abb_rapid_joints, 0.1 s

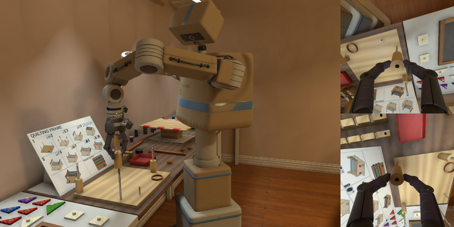R joints 106 25 -117 101 -69 8 32, 398 -229 184, 2 -4 -100, -67 74 -4, 22, tips 0 -21 146, 0 18 146. L joints 106 9 -114 85 -69 18 27, 422 133 206, -1 -1 -100, 76 65 -1, 23, tips 0 20 145, 0 -19 146. Torso joints 586. Base. Camera 480 1178 548, -25 -95 -18, -97 26 -3
T_ROB_R: MoveAbsJ [105.8,25.1,-116.8,100.9,-69.4,8.3,31.7], vmax, fine, tool0;
T_ROB_R: g_MoveTo 22.4;
T_ROB_R: Set_thumb [0.0,-20.6,145.7];
T_ROB_R: Set_index [0.0,18.4,146.2];
T_ROB_L: MoveAbsJ [106.3,8.7,-114.4,84.7,-69.2,17.8,26.8], vmax, fine, tool0;
T_ROB_L: g_MoveTo 22.9;
T_ROB_L: Set_thumb [0.0,20.0,145.2];
T_ROB_L: Set_index [0.0,-19.5,145.9];
Set_torso [585.7];
Set_base [0.0,0.0,0.0];

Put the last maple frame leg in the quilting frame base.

T_ROB_R: MoveAbsJ [105.1,25.2,-117.1,99.9,-68.9,8.4,30.8], vmax, fine, tool0;
T_ROB_R: g_MoveTo 7.4;
T_ROB_R: Set_thumb [0.0,-7.8,140.9];
T_ROB_R: Set_index [0.0,0.3,139.2];
T_ROB_L: MoveAbsJ [106.3,8.7,-114.4,84.7,-69.2,17.8,26.9], vmax, fine, tool0;
T_ROB_L: g_MoveTo 8.2;
T_ROB_L: Set_thumb [0.0,8.9,141.5];
T_ROB_L: Set_index [0.0,-1.7,139.6];
Set_base [0.0,0.1,0.0];
